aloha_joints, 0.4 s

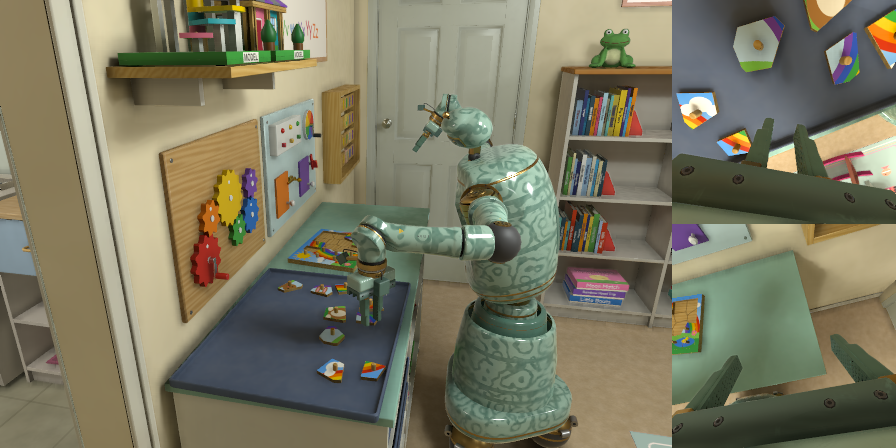R joints 100 96 -23 131 157 -132 88, 391 -397 298, 56 0 -83, 1 -100 0, 110. L joints 88 102 -64 91 133 -115 -10, 390 631 83, -1 0 -100, -62 -79 0, 26. Torso joints 129. Base. Camera 214 1615 686, 24 -91 -34, -97 -25 -1
[1.531, 1.776, -1.120, 1.581, 2.315, -2.010, -0.172, 0.24, 1.747, 1.670, -0.399, 2.280, 2.736, -2.297, 1.530, 1.00, 0.129, 0.000, 0.000, 0.000]

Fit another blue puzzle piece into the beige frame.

[1.575, 1.725, -1.172, 1.228, 2.259, -2.014, -0.255, 0.24, 1.746, 1.670, -0.399, 2.281, 2.735, -2.297, 1.530, 1.00, 0.129, 0.000, 0.000, 0.000]
